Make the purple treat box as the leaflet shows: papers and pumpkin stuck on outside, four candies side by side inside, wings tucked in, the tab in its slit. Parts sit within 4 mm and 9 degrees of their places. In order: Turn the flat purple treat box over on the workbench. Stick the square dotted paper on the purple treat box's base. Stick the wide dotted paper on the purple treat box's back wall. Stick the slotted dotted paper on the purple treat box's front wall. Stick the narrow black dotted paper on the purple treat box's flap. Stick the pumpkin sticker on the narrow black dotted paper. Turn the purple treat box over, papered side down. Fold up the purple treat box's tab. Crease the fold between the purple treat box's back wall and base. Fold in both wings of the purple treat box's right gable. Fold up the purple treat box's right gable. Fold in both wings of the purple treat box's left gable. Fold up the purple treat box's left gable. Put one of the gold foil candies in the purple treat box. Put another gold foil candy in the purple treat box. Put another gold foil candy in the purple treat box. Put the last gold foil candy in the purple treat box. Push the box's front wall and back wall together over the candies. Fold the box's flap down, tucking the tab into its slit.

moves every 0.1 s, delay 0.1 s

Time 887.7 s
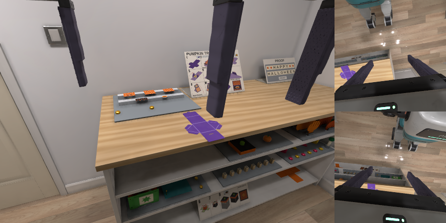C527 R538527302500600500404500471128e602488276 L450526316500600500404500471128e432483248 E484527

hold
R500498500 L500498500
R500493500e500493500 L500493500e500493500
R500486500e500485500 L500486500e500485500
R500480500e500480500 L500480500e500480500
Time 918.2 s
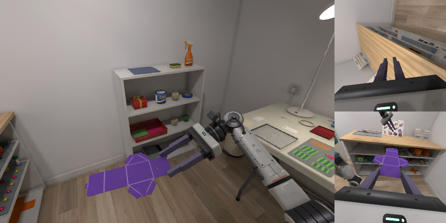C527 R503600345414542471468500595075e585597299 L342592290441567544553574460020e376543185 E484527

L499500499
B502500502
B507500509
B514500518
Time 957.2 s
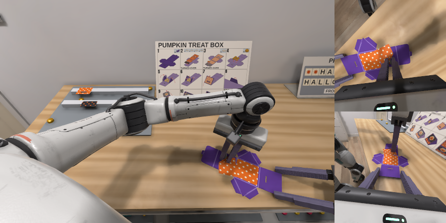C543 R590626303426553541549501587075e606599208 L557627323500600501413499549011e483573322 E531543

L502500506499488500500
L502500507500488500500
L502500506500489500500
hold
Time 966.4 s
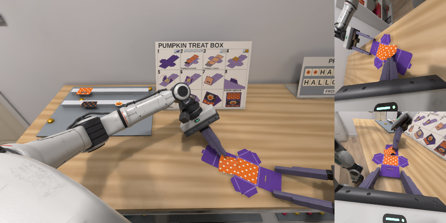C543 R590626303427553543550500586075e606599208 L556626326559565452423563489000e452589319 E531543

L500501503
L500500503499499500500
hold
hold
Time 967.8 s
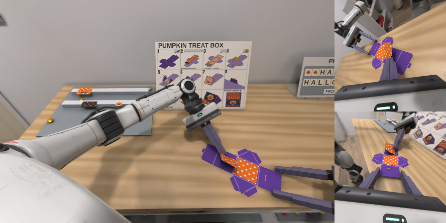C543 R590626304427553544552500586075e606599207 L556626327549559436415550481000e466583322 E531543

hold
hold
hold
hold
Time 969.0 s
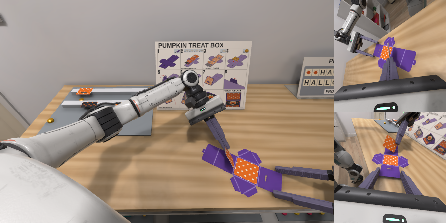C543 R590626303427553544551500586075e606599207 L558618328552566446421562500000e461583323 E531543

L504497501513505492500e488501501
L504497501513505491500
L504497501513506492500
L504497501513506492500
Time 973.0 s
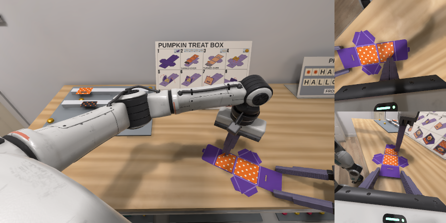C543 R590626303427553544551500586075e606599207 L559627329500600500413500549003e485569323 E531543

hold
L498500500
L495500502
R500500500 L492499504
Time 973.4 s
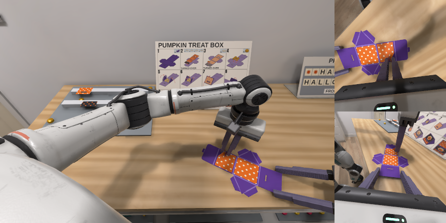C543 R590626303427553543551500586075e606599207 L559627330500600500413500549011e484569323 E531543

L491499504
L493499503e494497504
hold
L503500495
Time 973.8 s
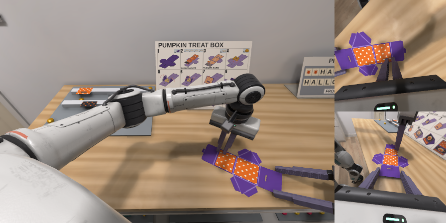C543 R590626303427553544551500586075e606599207 L555627331500600500413500549011e481569324 E531543

L510500483
L511502480
L507507488
L502509496
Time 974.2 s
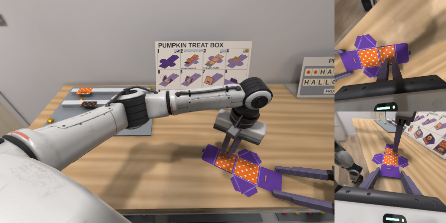C543 R590626303427553544551500586075e606599207 L559627325500600500413500549011e484570323 E531543

hold
L498501496
L494497490
L492498486
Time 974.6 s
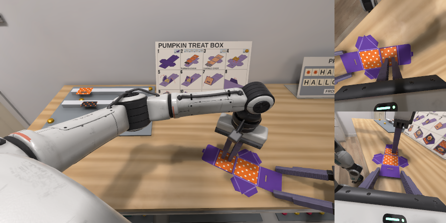C543 R590626303427553543551500586075e606599207 L558628323500600500413500550011e483571322 E531543

L494503489
L496506493
hold
hold
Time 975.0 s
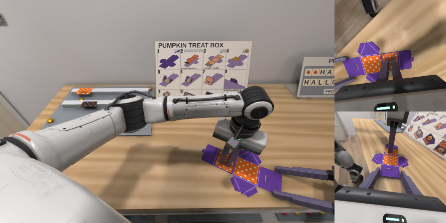C543 R590626303427553543551500586075e606599207 L556629320501600500413500549011e482572323 E531543

hold
L492487502501499499509
L483473506502497497500
L470472514503495494500
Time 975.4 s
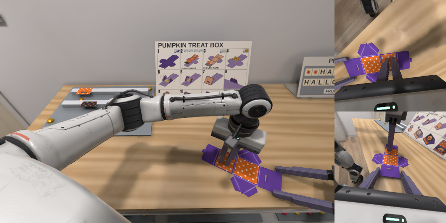C543 R590626303427553544551500586075e606599207 L553623321503600502412502548011e477571325 E531543

L458482519505493492500e445500515
L453488522506492490500e434500512
L452488522506492490500
L452488522505491490500
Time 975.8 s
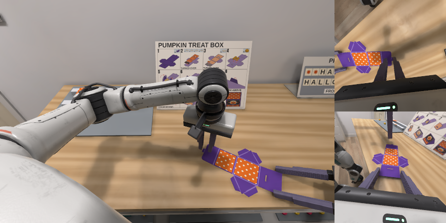C543 R590626303427553544551500586075e606599207 L536616328515598511409510539020e458571329 E531543

L452488523505491490500
L451488523506492490500
L452488522506492490500
L452489522506492490500
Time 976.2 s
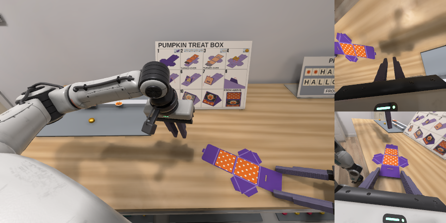C543 R590626303427553544551500586075e606599207 L515611338528593522407522529020e427569326 E531543

L451490523506491490500
L451492524506491490500
L451493524506492490500
L451493525506493491500
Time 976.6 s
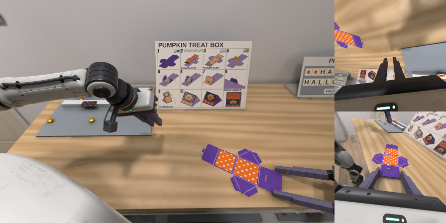C543 R590626303427553544551500586075e606599207 L494607348539585535408534519020e397555311 E531543

L451494525506493491500
L451496526505492490500e482446458
L451496526505492490500e489460463
L455497524504490491500
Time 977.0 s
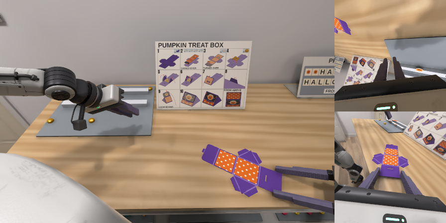C543 R590626303427553544551500586075e606599207 L470605360546575548413547512020e382525288 E531543

L460499521502487491500
L466500519501484491500
L468500518500483492500
L468500518500483492500
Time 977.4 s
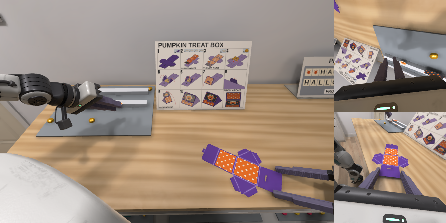C543 R590626303427553544551500586075e606599207 L456605368545568558418557496020e381521282 E531543

L467501518500483491500
L467502518499483491500
L467502519499483492500
L467502519499483492500
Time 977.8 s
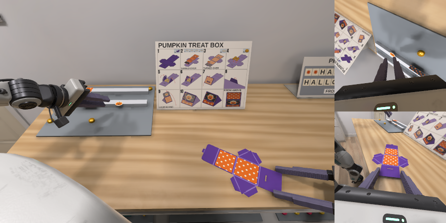C543 R590626303427553544551500586075e606599207 L439605377536563569432568474020e378527275 E531543

L466502519499483491500
L465503519500483491500
L466504520500482492500
L466504520499482492500
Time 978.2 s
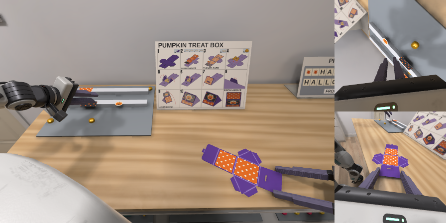C543 R590626303427553544551500586075e606599207 L424607385526559576451576458020e376534273 E531543

L465504520499483492500
L464504521500483491500
L464504521500483491500
L464505521499483492500
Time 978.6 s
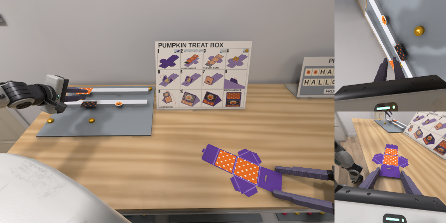C543 R590626303427553544551500586075e606599207 L409609394513557581474581447020e376540275 E531543

L464506521499483492500
L464505521500483491500
L466505519500484492500
L478503512500490496500
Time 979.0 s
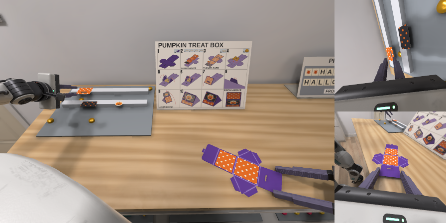C543 R590626303427553544551500586075e606599207 L395611402502557582496582443020e377543279 E531543

L493501504500496499500
L499499500
hold
hold
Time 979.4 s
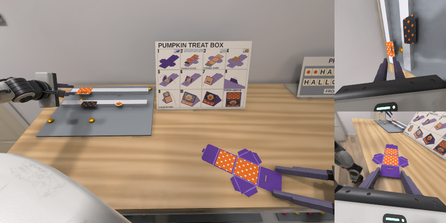C543 R590626303427553544551500586075e606599207 L392611404498557582501582443020e378544281 E531543

hold
hold
hold
L501499500
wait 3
L500510505
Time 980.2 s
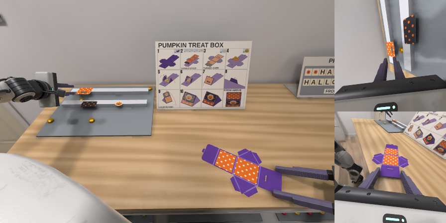C543 R590626303427553544551500586075e606599207 L392611404498557582501582443020e378544281 E531543

L501519511
L501519514
L500514513
L499511513
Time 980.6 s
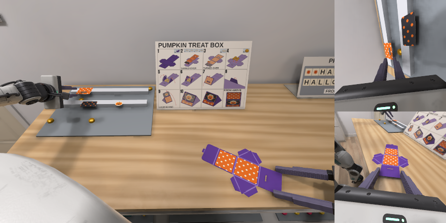C543 R590626303427553544551500586075e606599207 L392617408498557582501582443020e380545286 E531543

L499509513
L500506508
hold
hold
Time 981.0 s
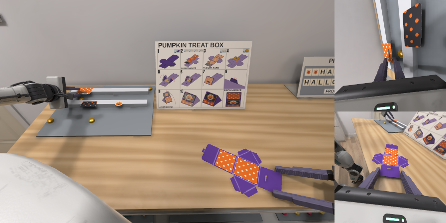C543 R590626303427553544551500586075e606599207 L392621413498557582501582443020e383545293 E531543

hold
L500498500500500500480
L500497500
L500498500
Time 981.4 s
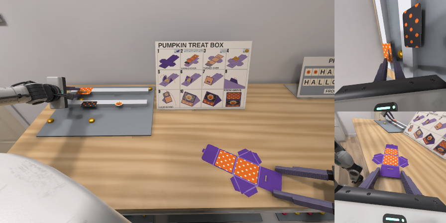C543 R590626303427553544551500586075e606599207 L392621413498557582501582443020e383545293 E531543

hold
hold
L500500501500500501500
L500500501500500505500
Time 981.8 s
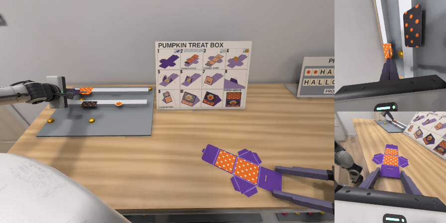C543 R590626303427553544551500586075e606599207 L392620412498557582501582443000e383545292 E531543

L500499501500500509500
L500498501500500512500
L500497501500500513500
L500495501500500508500
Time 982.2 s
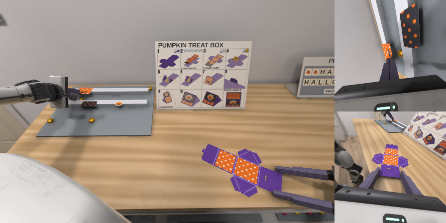C543 R590626303427553544551500586075e606599207 L392620412491557582491581442000e383545293 E531543

L500491501500500501500
L499483501500500492500
L499478501501500487500
L499485501501500490500
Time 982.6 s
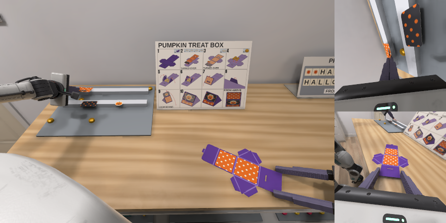C543 R590626303427553544551500586075e606599207 L392616413490558581490580442000e382545292 E531543

hold
hold
hold
L521499489500507500500
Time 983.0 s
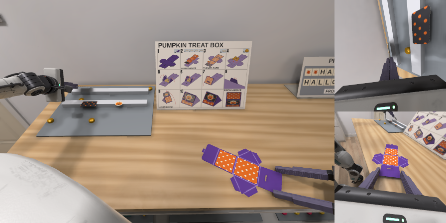C543 R590626303427553544551500586075e606599207 L392612413495558582497582442000e381545290 E531543

L543497477500513500500
L552496473500515500500e493501482
L552497474499516500500e494500484
L552498474499517500500
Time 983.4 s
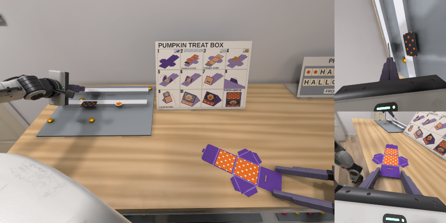C543 R590626303427553544551500586075e606599207 L409611404510558581486581444000e378545283 E531543

L553498473499517500500
L554497473499517500500
L553497473499517500500
L552498473499518500500
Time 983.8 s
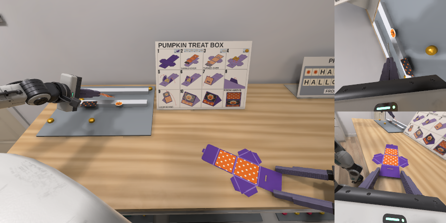C543 R590626303427553544551500586075e606599207 L432610392529559575472581448000e378542280 E531543

L552498473499518500500
L553499473499518500500
L553499473499518500500
L553498473499518500500
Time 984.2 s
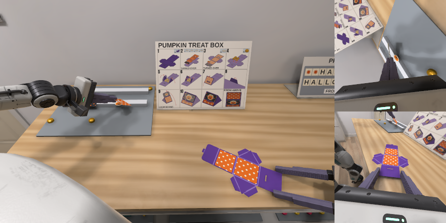C543 R590626303427553544551500586075e606599207 L452609382545560566460580455000e378540283 E531543

L552498473499519500500e506502515
L552499473499519500500
L552498474499519499500
L551499473499517500500
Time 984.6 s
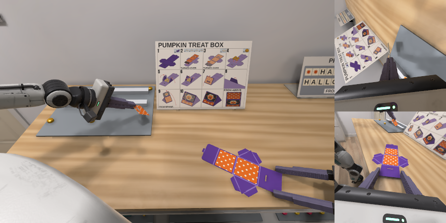C543 R590626303427553544551500586075e606599207 L474608370561561551449579466000e381540289 E531543

L550499473499514500500
L550499474500513500500
L550499475500513500500
L551499474499513500500
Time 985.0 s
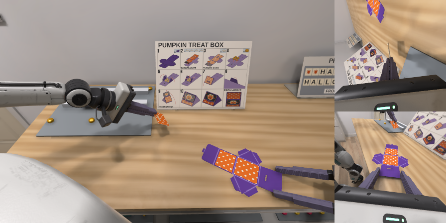C543 R590626303427553544551500586075e606599207 L499607358572561533442579480000e389544303 E531543

L550499473499513500500e524507530
L550500474499513500500e529506531
L550500475500514500500
L550501474499514500500
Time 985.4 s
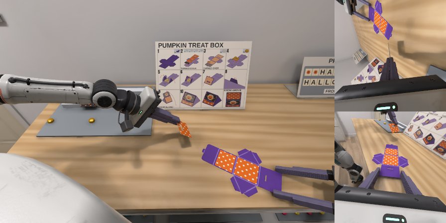C543 R590626303427553544551500586075e606599207 L519607348576561519439579489000e398547313 E531543

L549500474499514500500
L549500474500515500500
L546500476500514500500e541504522
L528500485500509500500
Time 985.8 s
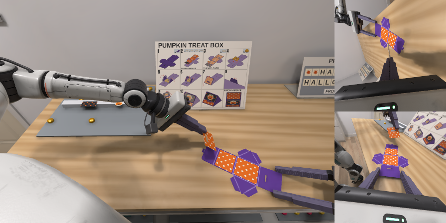C543 R590626303427553544551500586075e606599207 L540608336578562502438578502000e415551325 E531543

L509500495
L500499500500500499500
hold
L503500499500501500500
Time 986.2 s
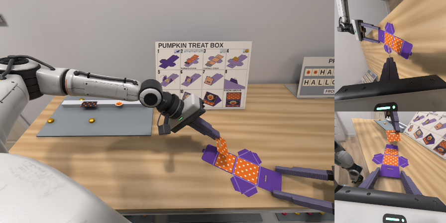C543 R590626303427553544551500586075e606599207 L548608332579562495439579506000e422551328 E531543

L520501490500506500500
L539501480499512500500
L549502475499515500500
L549501474499515500500e554510509
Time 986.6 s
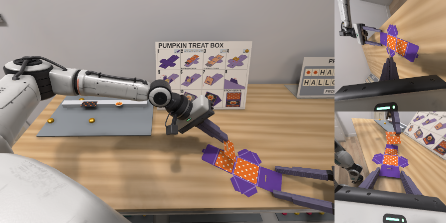C543 R590626303427553544551500586075e606599207 L557608328578562488440579512000e430553331 E531543

L548501474500515500500e555508505
L548500476500514500500
L545504477500513500500
L540507479500512500500
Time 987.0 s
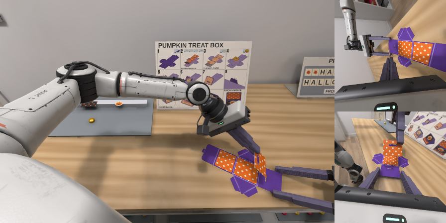C543 R590626303427553544551500586075e606599207 L578608317573562470443579524000e454558333 E531543

L525515486500507500500
L510522495
L502522500502499503500
L500517501505499507500
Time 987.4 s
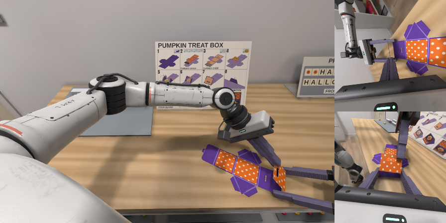C543 R590626303427553544551500586075e606599207 L590616311568562461446578531000e470564330 E531543

L500510501507500512500e518477501
L498506501508500515500
L498504501509500516500
L497505502510500517500
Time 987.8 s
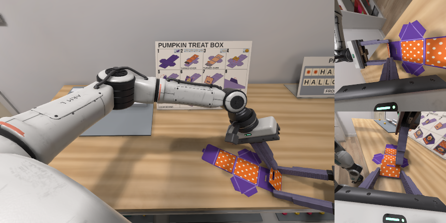C543 R590626303427553544551500586075e606599207 L590619311557575467435566537000e477557330 E531543

L498505502510500517500
L499505501510500517500
L499506500510500516500
L500506500510500516500
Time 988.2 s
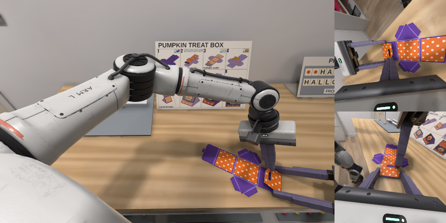C543 R590626303427553544551500586075e606599207 L589622312536591479421542545000e490548325 E531543

L500508500509500517500
L500507500509500515500
L500504499506500509500
hold
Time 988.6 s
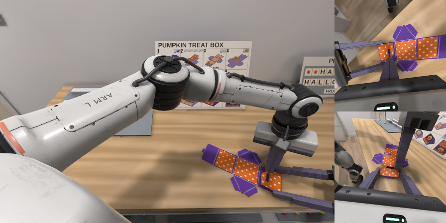C543 R590626303427553544551500586075e606599207 L588625311512599493414513549000e507545312 E531543

hold
hold
hold
L500504501
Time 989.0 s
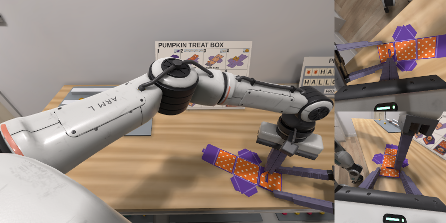C543 R590626303427553544551500586075e606599207 L589625311511599494414512549000e508544312 E531543

L500507501
L500506500
hold
hold
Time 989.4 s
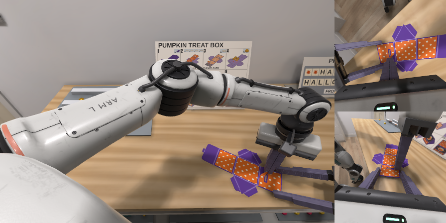C543 R590626303427553544551500586075e606599207 L589626312511599494414512549000e508545312 E531543

hold
hold
L500504500500500500511
hold
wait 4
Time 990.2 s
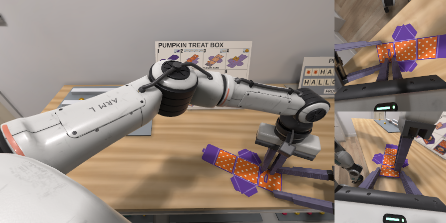C543 R590626303427553544552500586075e606599207 L588627312511599494414512549011e508546312 E531543

L498500502500500500500
L491499506e491494509
L490498507e489492510
L494498505
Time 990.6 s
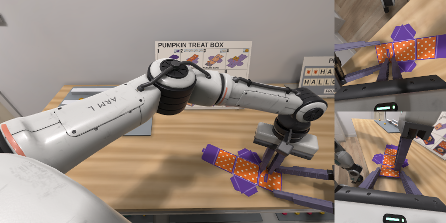C543 R590625304427552544551500586075e606599207 L587626313511599494414512549011e506544313 E531543

L502498494
L509499483
L511501481
L508506487
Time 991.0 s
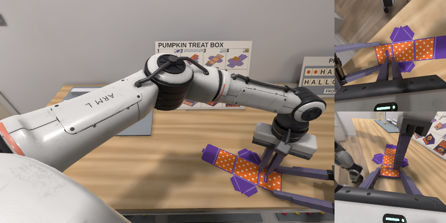C543 R590626303427553544551500586075e606599207 L587626311511599494414512549011e506544313 E531543

L504507495
L501504499
L498500496
L494496490
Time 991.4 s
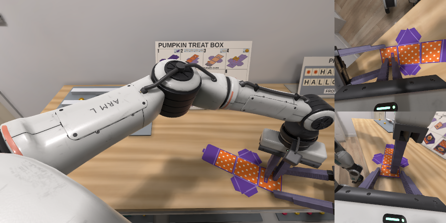C543 R590626303427553543551500586075e606599207 L589627307511599494414512549011e508545311 E531543

L492497487
L494502490
L497505493
L499504497
